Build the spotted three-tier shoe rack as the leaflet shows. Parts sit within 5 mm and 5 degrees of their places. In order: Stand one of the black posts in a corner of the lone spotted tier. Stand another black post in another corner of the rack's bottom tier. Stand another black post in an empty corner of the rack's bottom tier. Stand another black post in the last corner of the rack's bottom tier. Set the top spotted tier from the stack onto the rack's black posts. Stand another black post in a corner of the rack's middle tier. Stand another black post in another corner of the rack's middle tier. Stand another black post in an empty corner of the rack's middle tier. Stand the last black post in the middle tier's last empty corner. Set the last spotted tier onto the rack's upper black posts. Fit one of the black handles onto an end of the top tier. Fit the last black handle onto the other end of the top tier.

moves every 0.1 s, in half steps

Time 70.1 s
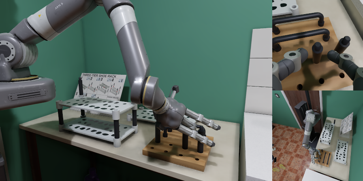C511 R545574419555564554570500428035t500470676i530624657m500529678r470625657e472444421

R520532520t500508500m500492500
R514520514t500506499i500498502m500491498r500497502
R506508508t500503500i500500499m500497500r500499500
R501502503t500504500i500500499m500496500r500501499
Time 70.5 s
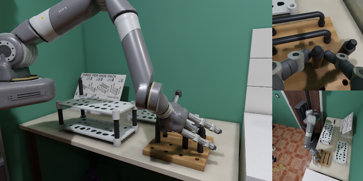C511 R548578422555564553570500428021t500476676i530623658m500521677r470623658e475449423

hold
Rt500501500m500499500
Rt500507497i500500501m500488495r500496504
Rt500514494i500497503m500478490r500493506
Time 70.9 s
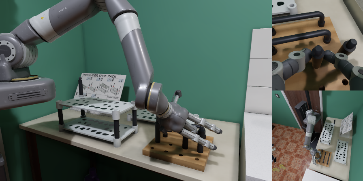C511 R548578422555564553570500428018t500478675i530625657m500519677r470623658e475449423

R500496500t500517493i500493506m500474489r500493506
R500488500t500517493i500493506m500474489r500492506
R500478500t500517493i500492506m500473488r500492506
R500468500i500492506m500474489r500492506
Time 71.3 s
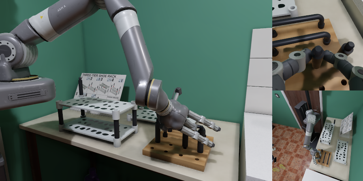C511 R548575422555564553570500428016t500479675i530617663m500518677r470615665e474447423

R493462495i500492506r500492505
R473460486i500492505m500475489r500492505
R454458473500502500500i500492505r500492505
R433458461500504500500i500492505r500492505
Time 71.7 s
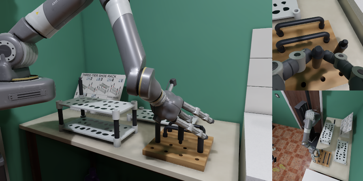C511 R540565417556565552569500427016t500479675i530606671m500518677r470604672e468439422

R418460451500506500500t500516494i500492505m500476490r500493504
R412462449i500493504
R412466449502504501500
R412466449502504501500
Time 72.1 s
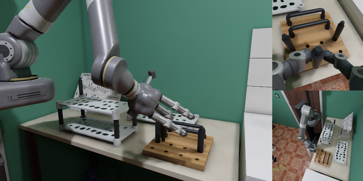C511 R521557406558564550565499424016t500479675i530598675m500519677r470599675e459428416

R409466450500502500500i500498500r500498501
R408466448500504500500
R410468449i500498501
R409468450502502501500
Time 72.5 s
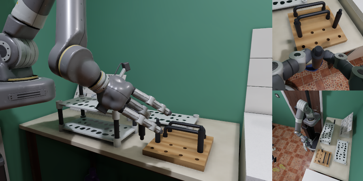C511 R503550396560564548563499422016t500479675i530596675m500519677r470597676e447419409

R409468450501502503500
R409466450501502503500
R409466450500502500500
R409466450500502500500
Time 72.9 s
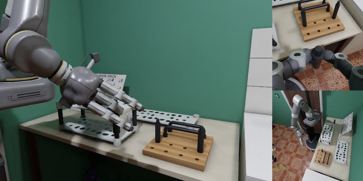C511 R483543385562564546561499421016t500479675i530595676m500519677r470597676e435413402

R409466452
R408464454502500501500
R407462456
R407460458
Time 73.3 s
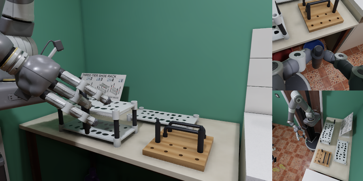C511 R460533375562564545560499420016t500479675i530595676m500519677r470597676e422408398

R410456461
R418452473499494502500
R432452488499490502500
R459456509501486503500
